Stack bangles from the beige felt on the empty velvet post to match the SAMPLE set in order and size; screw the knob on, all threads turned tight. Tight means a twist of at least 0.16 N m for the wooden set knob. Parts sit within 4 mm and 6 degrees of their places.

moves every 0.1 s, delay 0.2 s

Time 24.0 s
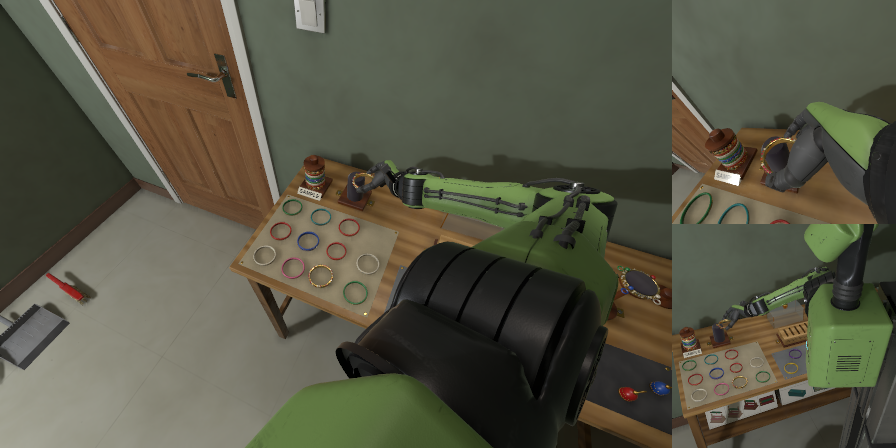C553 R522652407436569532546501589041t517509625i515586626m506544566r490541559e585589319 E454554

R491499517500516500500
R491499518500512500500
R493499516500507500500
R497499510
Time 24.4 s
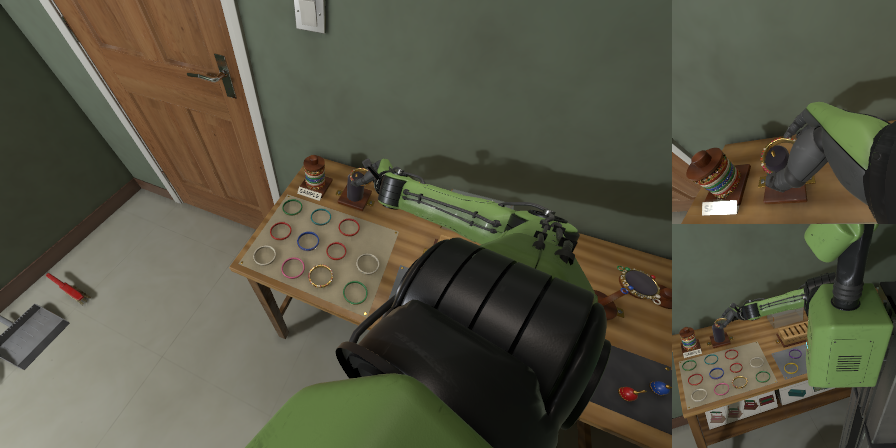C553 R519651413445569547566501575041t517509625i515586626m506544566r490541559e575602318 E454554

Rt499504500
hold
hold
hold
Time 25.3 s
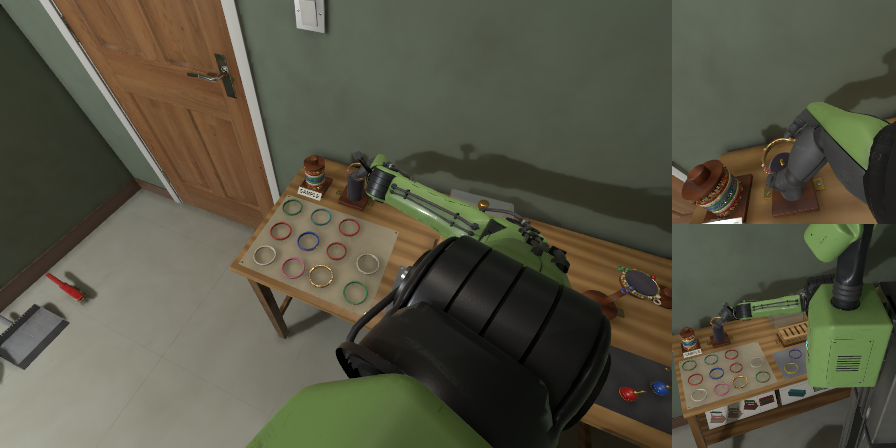C553 R518651416447569549569501573041t516509625i515586626m506544566r490541559e572604318 E454554

R500521501500494500500
R501525500500494500500
R501529500500494500500
R500532501500494500500
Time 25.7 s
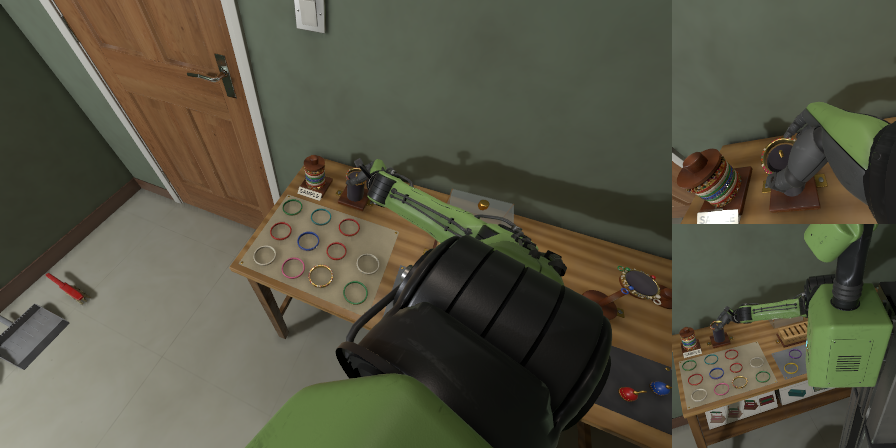C554 R518658417444569545563501578041t516509625i515586626m506544566r490541559e570607317 E454554

R500532501500494500500
R500527500500496500500
R501519500500498500500
R500509500
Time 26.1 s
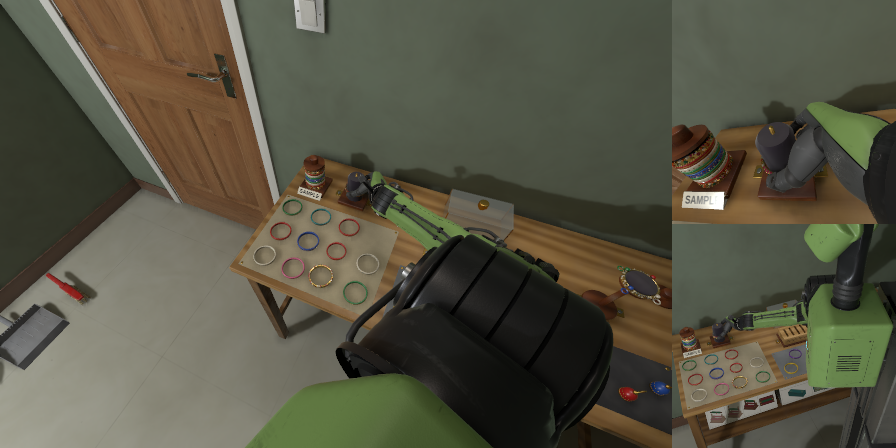C553 R518672417440569540556501583041t516509625i515586626m506544566r490541559e563613315 E454554

hold
R500499500
hold
hold
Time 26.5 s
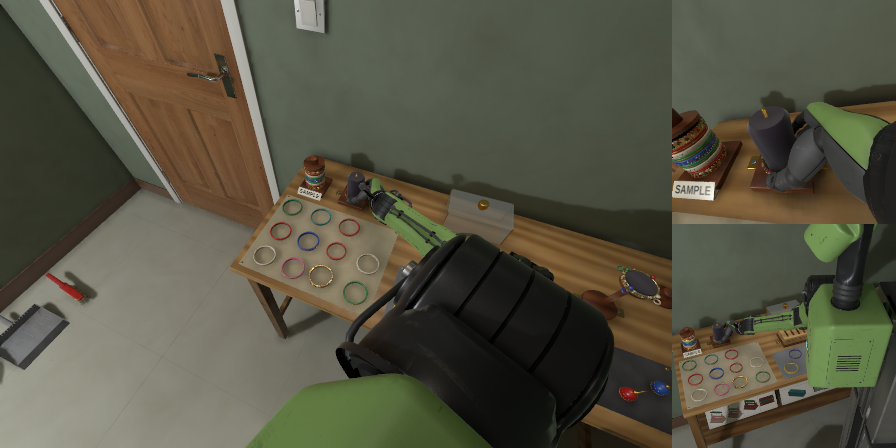C553 R517677417439569539554501584041t516509625i515586626m506544566r490541559e559615315 E454554

Rt501505500
Rt500502500i500497500
R500500500t499500500i500499500
Rt500498500i500502500
Rt500497500i500503500
Ri500503500
Rt500498500
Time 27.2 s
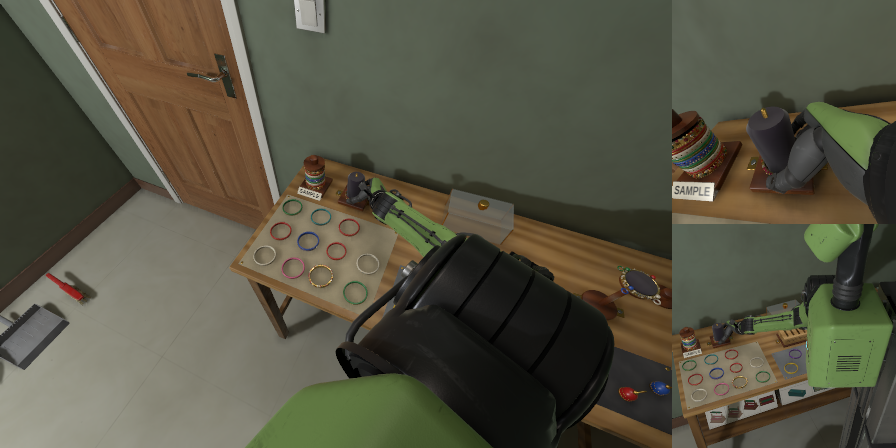C553 R518677417439569539554501584043t515507625i515587626m506544566r490541559e559615315 E454554

Rt500498500m500500504r500499504
Rt500498500i501501500m500500506r500499505
Rt500498500m500500506r500499506
Ri500501500m500500503
Rm500500503
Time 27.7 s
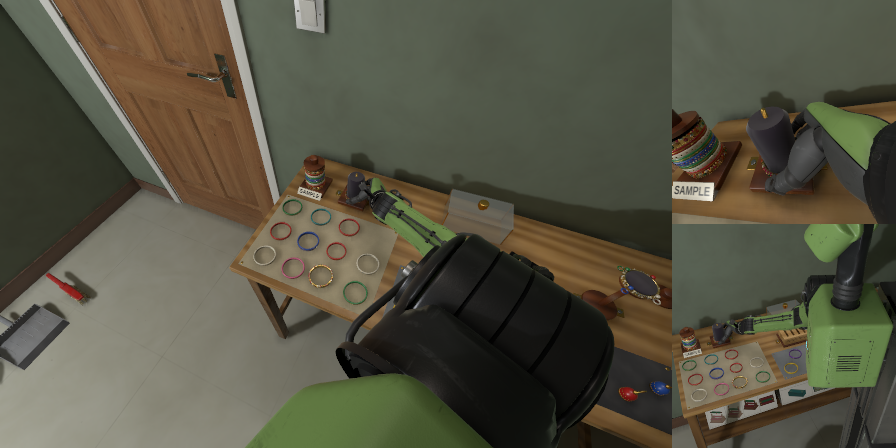C553 R518677417439569539554501584048t515504625i515590626m506544570r490540563e559615316 E454554

R502498498t500498500i500502500m500500504
R508494494500499500500
R518490488500497500500
R528485481500495500500
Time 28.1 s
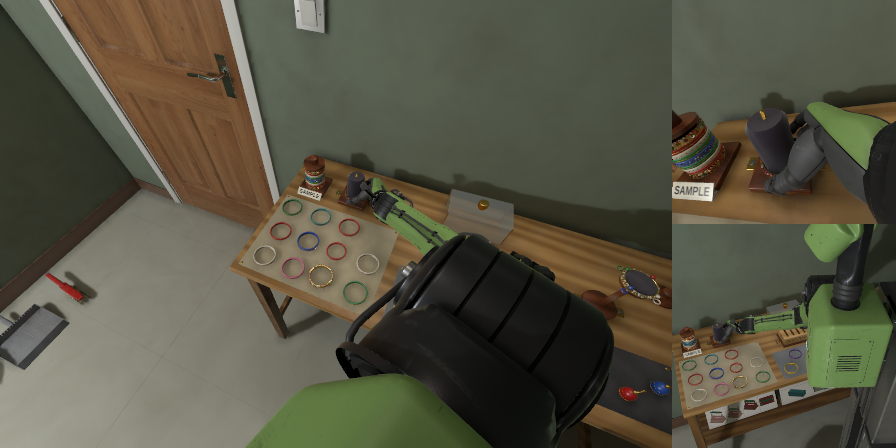C554 R519676416439569539554501584050t515502625i515592626m506543574r490540565e562614315 E454554

R531484477500490500500r500500501
R526489475500485500500
R520495476499482500500
R515498477499482500500
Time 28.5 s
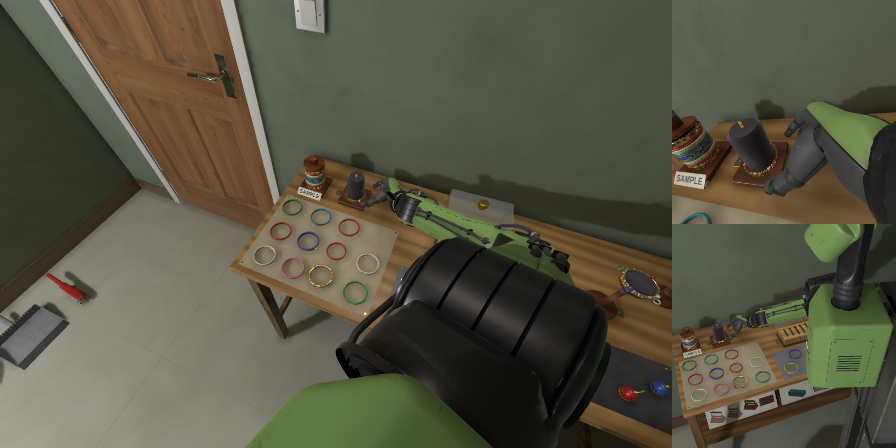C553 R530670409436569532545500589051t515502625i515592626m506544575r490540566e576605313 E454554

R511499477500482500500
R506500475500481501500
R496501472500483502500
R483502469500485504500
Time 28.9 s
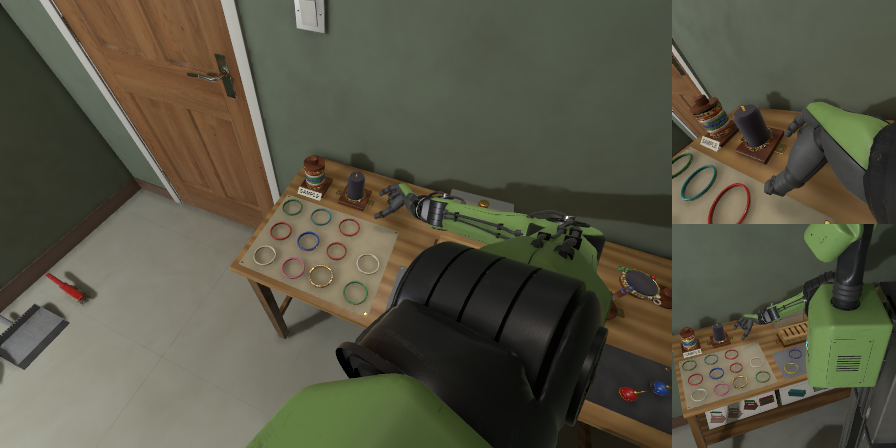C553 R535670398429569514520500598051t515502625i515592626m506544575r490540566e586595312 E454554

R476501472501489504500
R479501479500493503500
R486501487500496502500
R494500494
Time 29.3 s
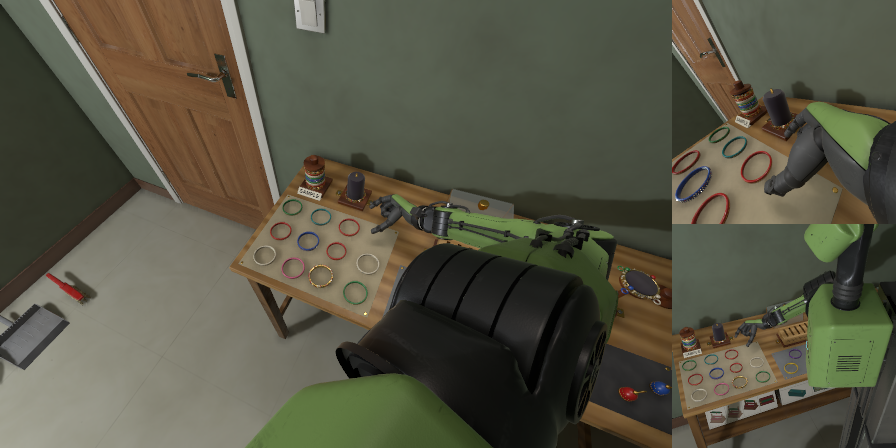C553 R528670386425566500500500600051t515502625i515592626m506544575r490540566e588594310 E454554

hold
hold
hold
hold
R495501501500502499500
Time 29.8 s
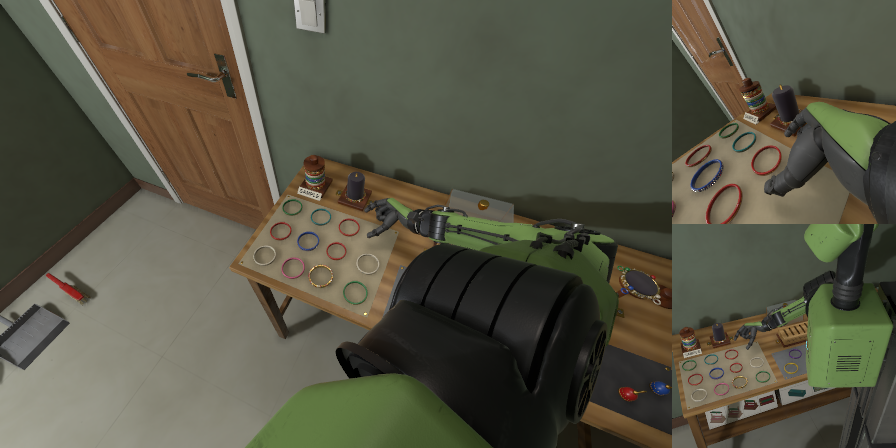C553 R526670383424565499498500600051t515502625i515592626m506544575r490540566e588595308 E454554

R489503502500505498500
R482505503500509497500
R476508504500512497500
R476512503500513497500
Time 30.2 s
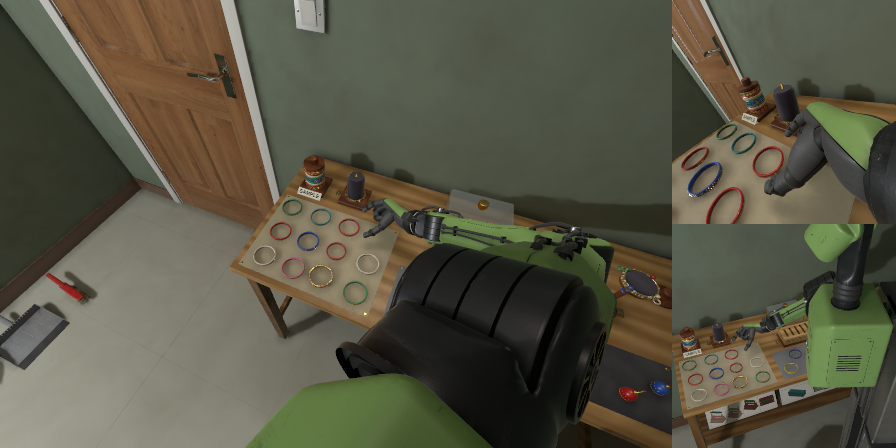C553 R523671384425566502503500600051t515502625i515592626m506544575r490540566e588596308 E454554

R479516503499511497500
R487518502500508497500
R494518501500504499500
R499511500
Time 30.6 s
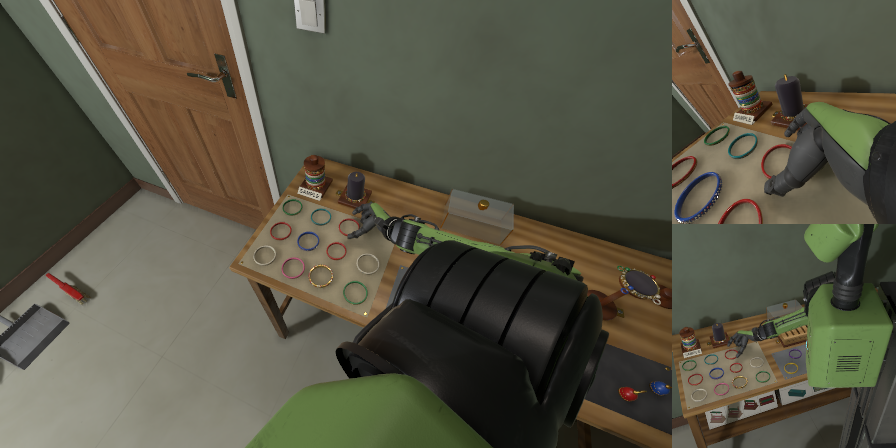C553 R513678386430570515521500598051t515502625i515592626m506544575r490540566e579609303 E454554

hold
R500501500
R500501500t499504500i500495500m500500498r500500498
Rm500500497r500500497
Rm500500497
Rt498505500i499496500m500500497r500500497
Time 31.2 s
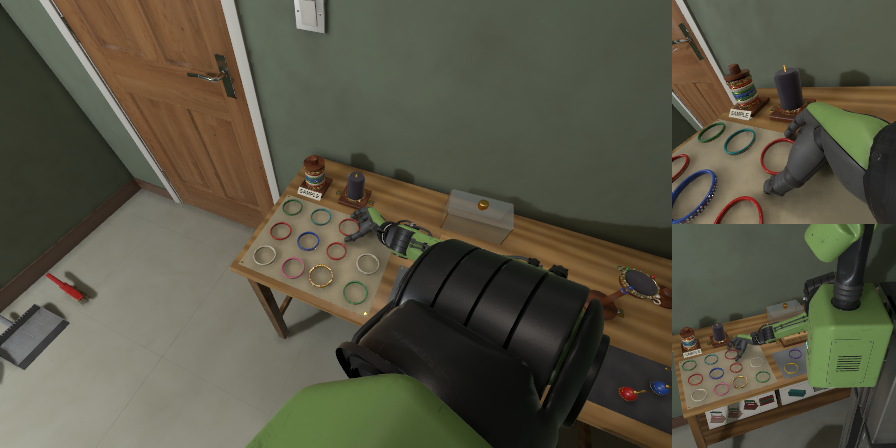C553 R513681386430570516522500598050t517502625i516591626m506544574r490540565e577612302 E454554

Ri499496500m500500497
Ri499496500m500500497r500501498
Rt498504500i499496500m500500497r500501498
Ri500496500
Ri500496500
Rt499504500i500496500
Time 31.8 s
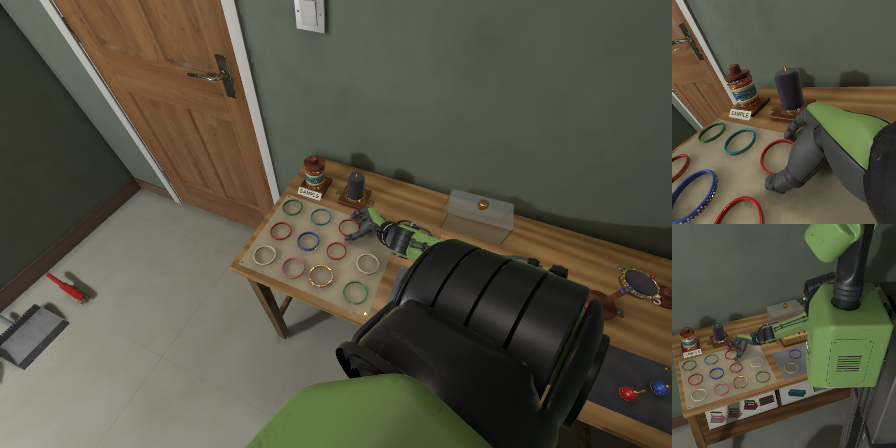C553 R513681386430570516522500598044t517506625i515587625m507544568r490541561e577612302 E454554

hold
R500500500
hold
Ri499496500m500500501
hold
R500499500
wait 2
R500499500
hold
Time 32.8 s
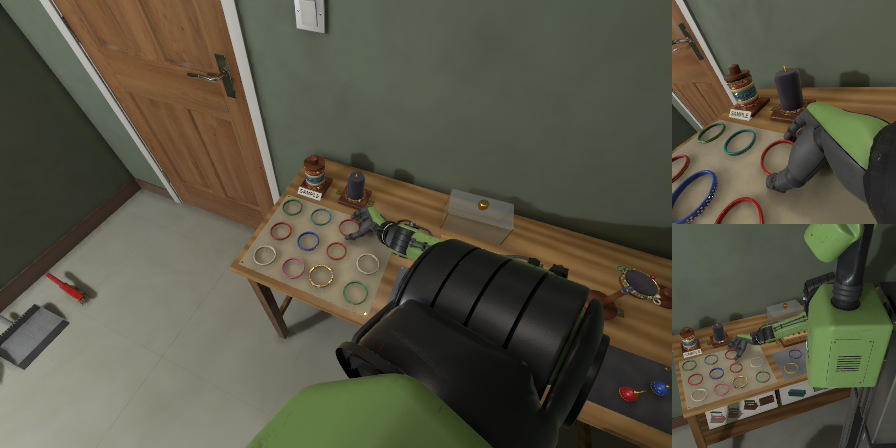C553 R513680386430570516522500598041t516508625i515585625m506544568r490541560e577611302 E454554

R500498499
R500495499
R500489500500499500500
R501477501500497500500
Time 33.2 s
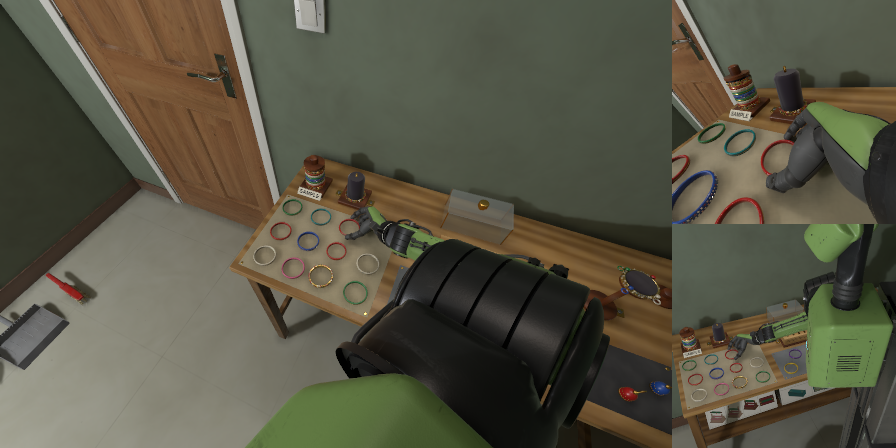C553 R513680386430570516522500598041t516508625i515585625m506544568r490541560e577611302 E454554

R501464504500496500500
R502457511500496500500
R503457519500497500500
R504463526500503501500
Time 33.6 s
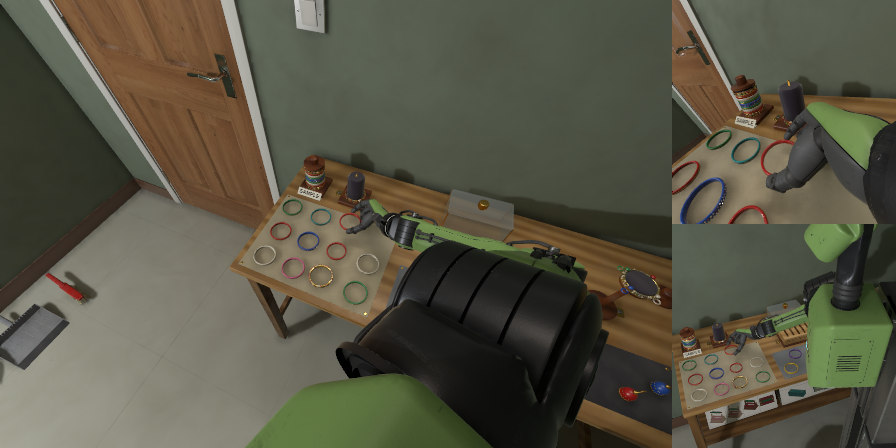C553 R513671387430570513519500598041t516508625i515585625m506544568r490541560e583603306 E454554

R504470530500510501500
R504480526500515501500
R503488519500517501500
R502494516501518500500
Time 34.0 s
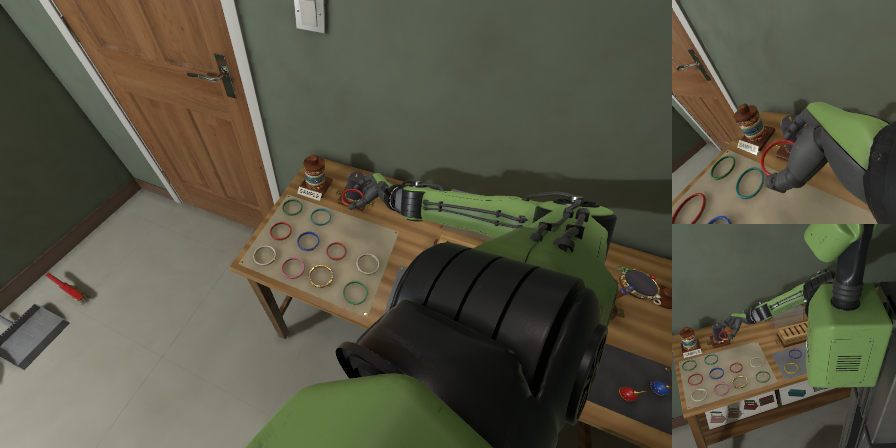C554 R515655397430569516523500597041t516508625i515585625m506544568r490541560e587588317 E454554

R502496515501519500500
R502498518500518500500
R502500522500517500500
R503501523500514500500
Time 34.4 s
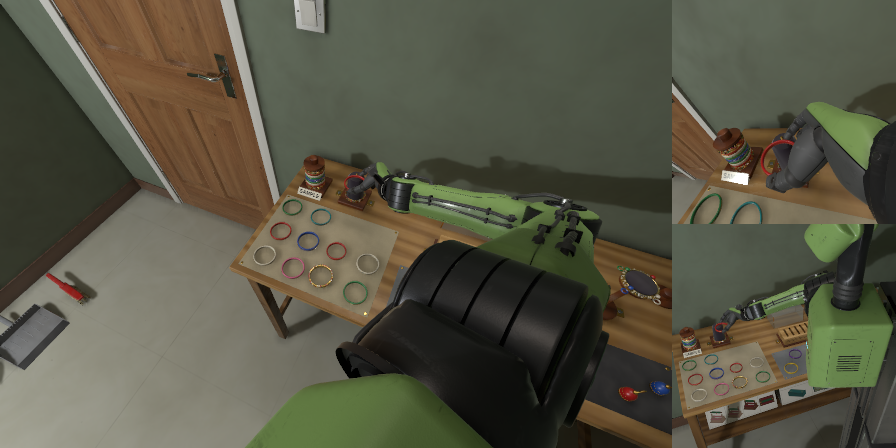C553 R517651406437569537551500586041t516508625i515585625m506544568r490541560e582595317 E454554

R503501521500510500500
R502501515500506500500
R501500507
hold
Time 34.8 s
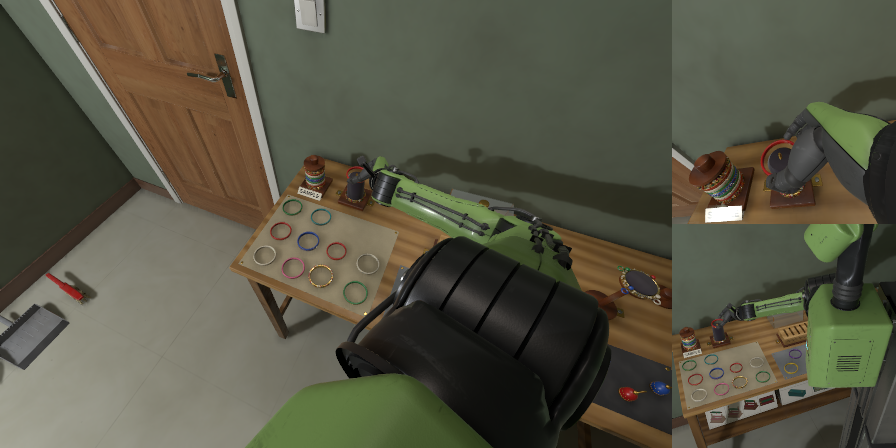C553 R518652415444569547565500576041t516508625i515585625m506544568r490541560e575602318 E454554

hold
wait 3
R499499500
hold
hold
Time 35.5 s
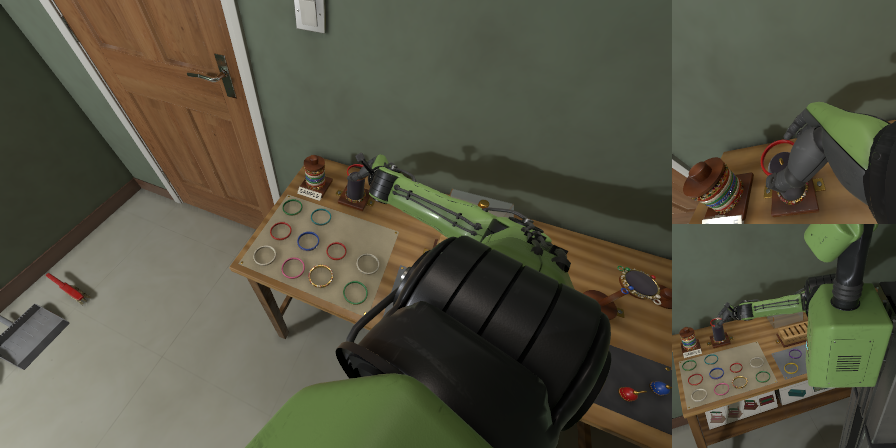C553 R519652416445569548566500575041t516508625i515585625m506544568r490541560e573603318 E454554

R500501500
R500506501500498500500t499504500i501496500
R500511501500497500500
R500515501500496500500
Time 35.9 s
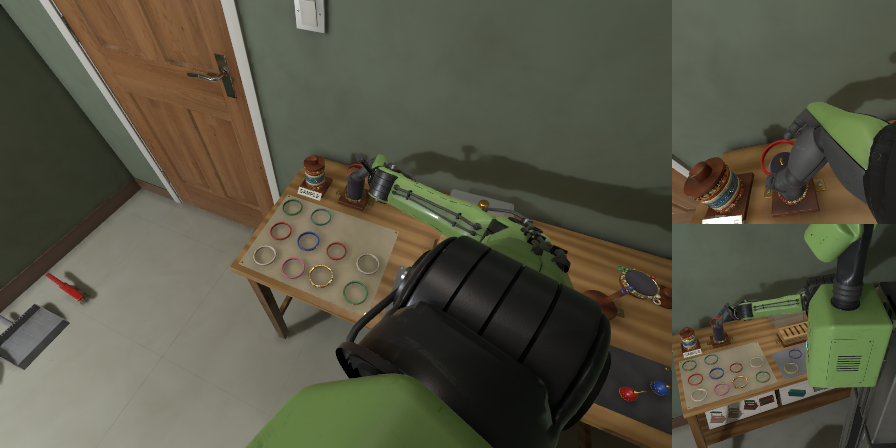C553 R518653417445569547565500576041t516508625i515585625m506544568r490541560e573604318 E454554

R500518501500495500500
R500522501500494500500
R500525501500494500500
R500528501500495500500t501504500
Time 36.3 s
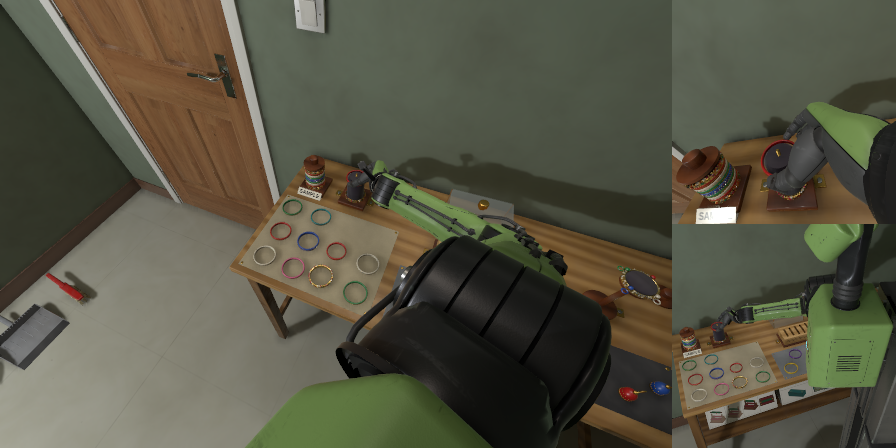C553 R518659417442569544561500579041t515508625i515585625m506544568r490541560e571606317 E454554

R500529501500496500500
R500525500500497500500
R500518500500498500500
R500509500
